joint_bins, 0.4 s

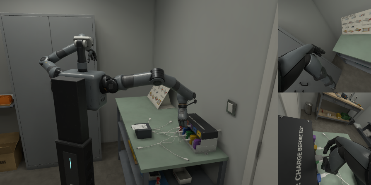R joints -4 109 -41 72 -75 77 -19, 264 -693 988, 16 -20 -97, -98 7 -18, 1, tips 15 34 107, 25 60 108, 6 43 73, -13 40 65. L joints 77 81 -33 121 86 -97 58, 521 208 1385, 0 0 -100, -100 0 0, 96, tips 17 13 122, 29 -106 123, 6 -107 125, -18 -107 121. Torso joints 767. Base. Camera -1117 -776 1668, 91 29 -30, 31 -95 1

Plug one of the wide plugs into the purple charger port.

127 130 128 130 129 127 129 37 129 126 127 128 128 128 128 128 128 128 128 128 127 129 129 128 129 129 127 255 128 128 128 128 128 128 128 128 128 128 128 128 128 128 128 128
